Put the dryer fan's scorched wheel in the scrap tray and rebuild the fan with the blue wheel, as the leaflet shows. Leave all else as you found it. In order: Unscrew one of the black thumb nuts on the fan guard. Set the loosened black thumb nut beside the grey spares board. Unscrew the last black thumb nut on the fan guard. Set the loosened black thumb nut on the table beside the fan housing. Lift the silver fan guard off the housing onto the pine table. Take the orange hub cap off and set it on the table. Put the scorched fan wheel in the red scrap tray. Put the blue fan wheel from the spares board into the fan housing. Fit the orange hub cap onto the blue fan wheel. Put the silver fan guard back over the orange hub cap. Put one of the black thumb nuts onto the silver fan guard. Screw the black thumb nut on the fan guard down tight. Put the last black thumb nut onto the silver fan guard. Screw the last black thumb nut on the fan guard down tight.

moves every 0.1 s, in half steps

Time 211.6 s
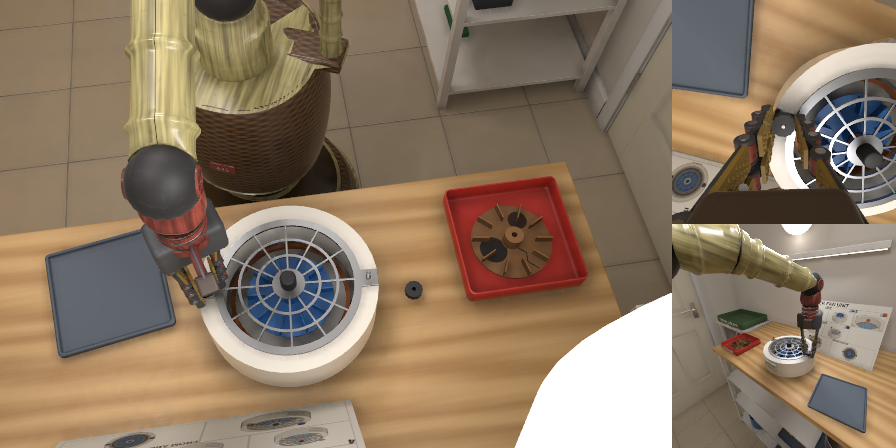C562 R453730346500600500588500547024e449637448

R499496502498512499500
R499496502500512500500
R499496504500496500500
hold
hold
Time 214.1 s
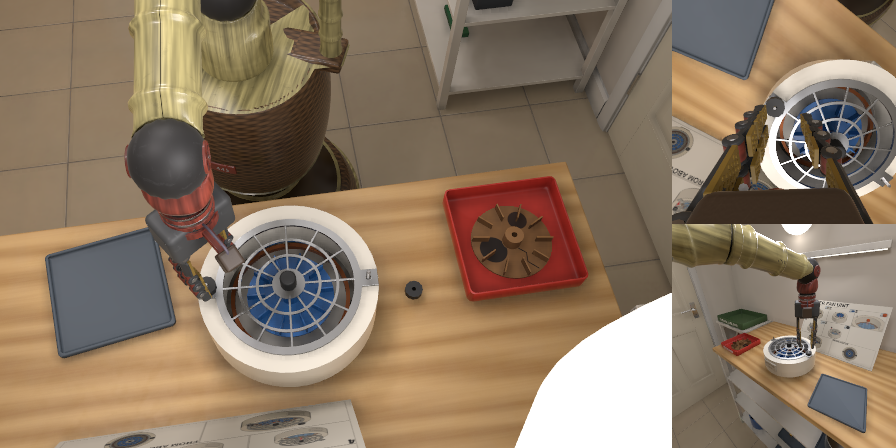C562 R457719347500600500567500574040e450636450

R544494507500398500500
R546498508500392500500
R546496508500392500500
R546498508500392500500
R546496508500392500500
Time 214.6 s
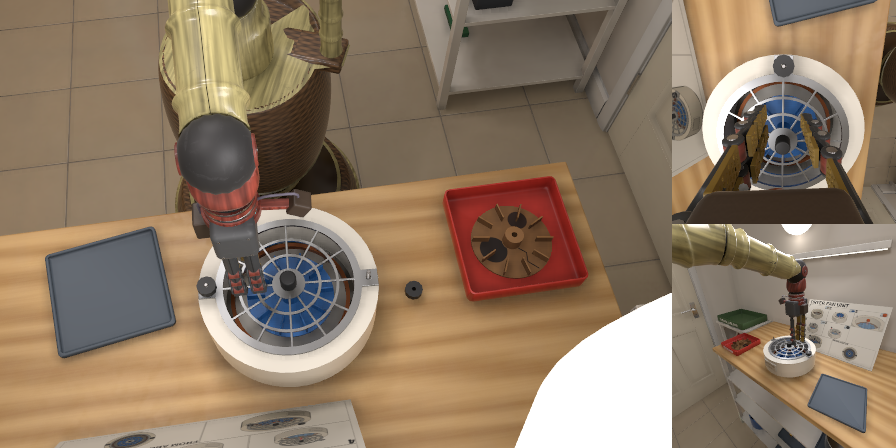C562 R470719348499600500477500597040e454636451

R546496508501392498500
R544496507501392498500
R544498507500392500500
R546496508500392500500
R546496508500392500500
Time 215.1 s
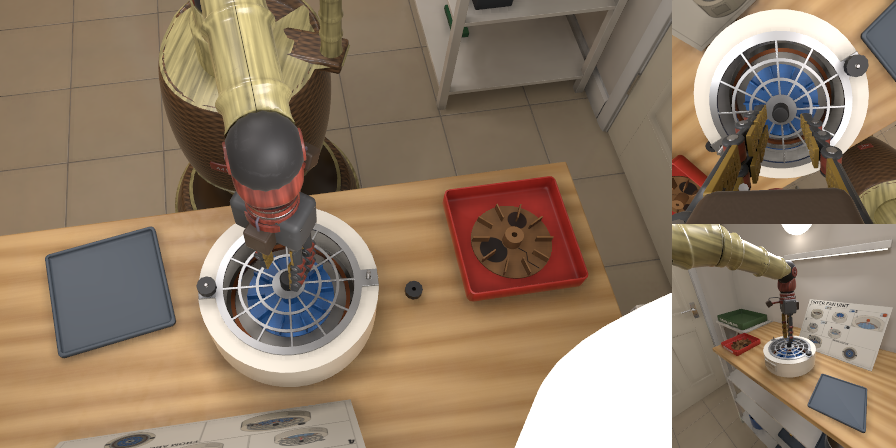C562 R482719349500600500406500535040e458636450

R546496508500392500500
R545498510500390500500
R545496510500392500500
R546496508501392498500
R546496508501392498500
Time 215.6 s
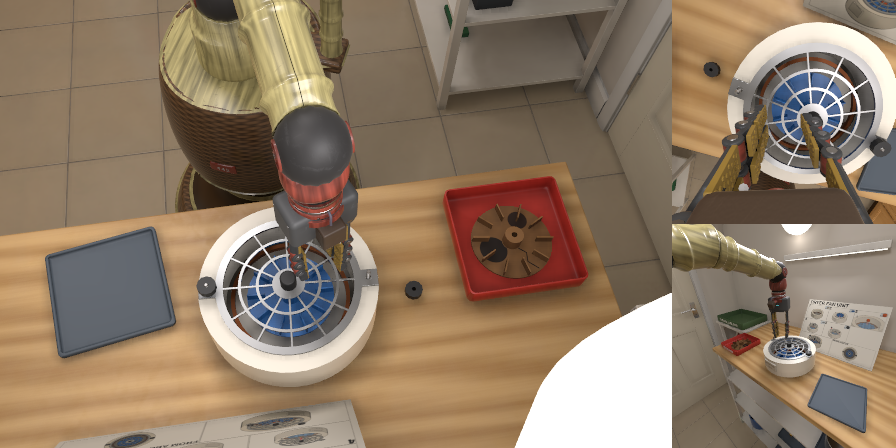C562 R494719350500600500419500442040e462637450

R546498508500392500500
R546496508498392499500
R546496508500392500500
R544496507500392500500
R544498507501392498500
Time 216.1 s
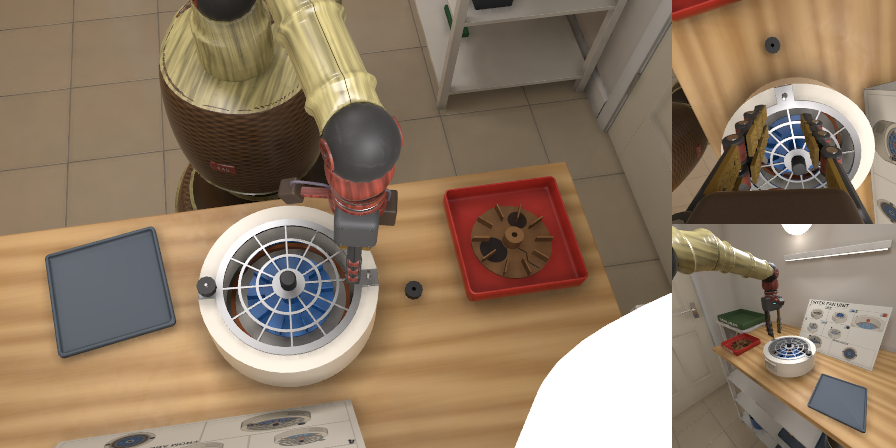C562 R506719352499600500503500400040e467638448

R546496508499392498500
R546496508498392499500
R545496510500392500500
R546498508500394500500
R546496508501394498500
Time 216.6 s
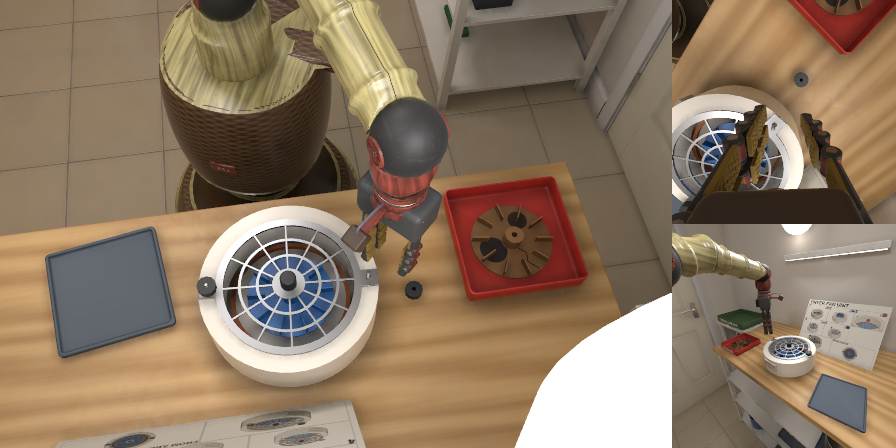C562 R519719353499600500584501446040e472640447

R544496507501392498500
R543500509500396500500
R538508507498410499500
R531518507499428498500
R517536505501452498500
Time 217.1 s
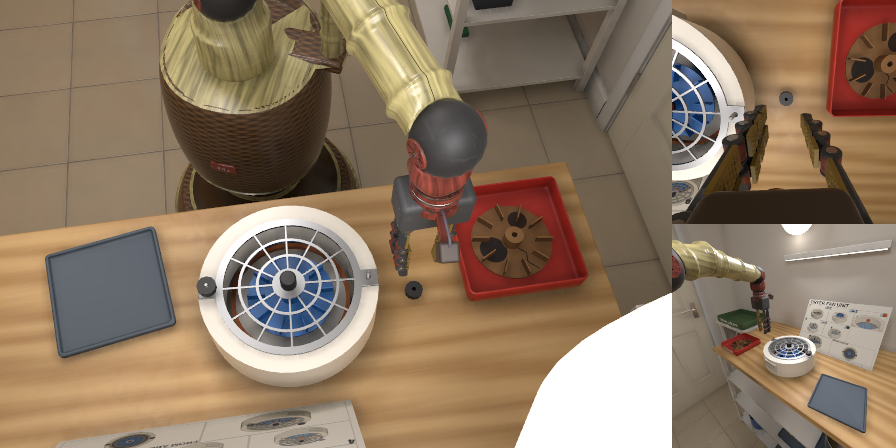C562 R529722354500600500598500522040e477642445

R507550504500474500500
R501560502
R501560502
R499560504
R499554504
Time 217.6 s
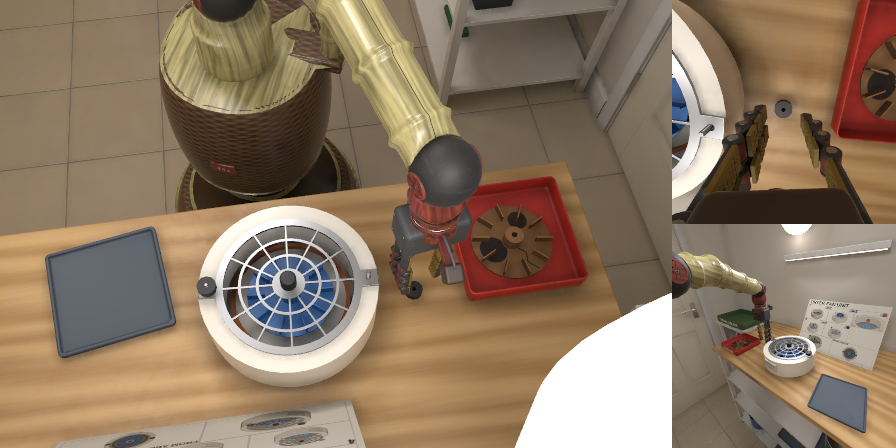C562 R529739354499600500596501529040e479645443

R497536503
R497520503
R499506504
R499498502
hold
hold
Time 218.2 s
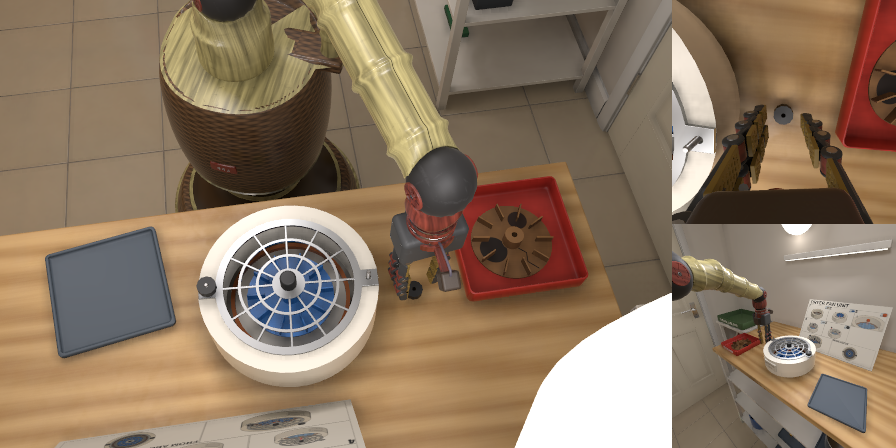C562 R529743354500600500596500529040e479647442

hold
R499502502
R499508502
R499518504
R499524504
R499526504
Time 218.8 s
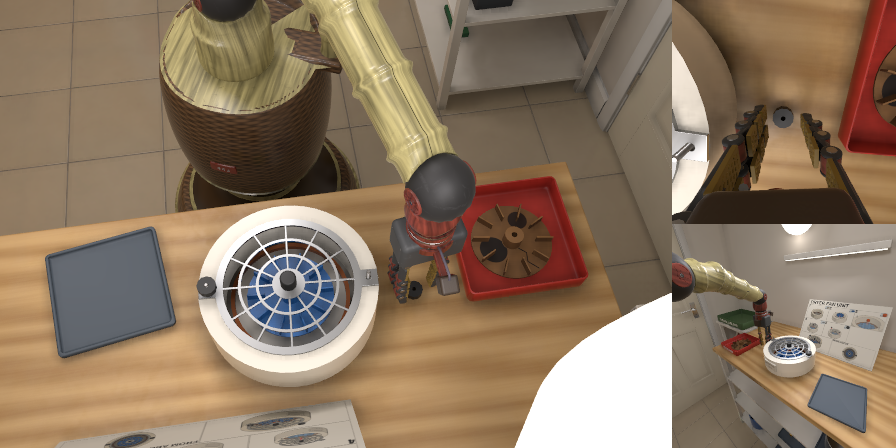C562 R530747354500600500596500529040e480647441

R499524502
R499516502500498500500
R499508504500496500477
hold
R497498503499502498500
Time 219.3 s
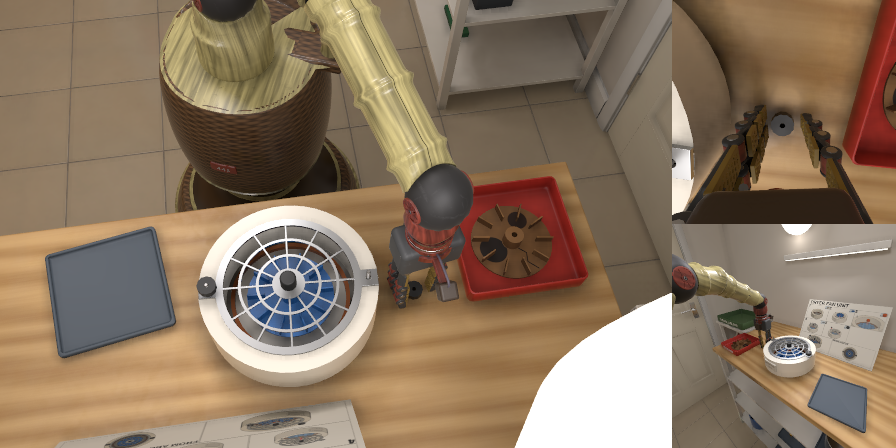C562 R530752354499600500595500530040e480649440

hold
R498496501500502500500
hold
hold
hold
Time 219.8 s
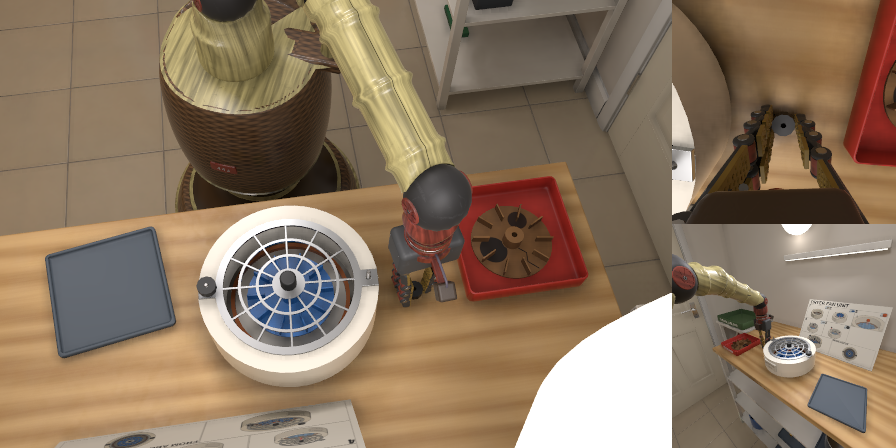C562 R530752354500600500596500529025e480649440

hold
R499486502
R499474502500500500490
R499452502
R499436504
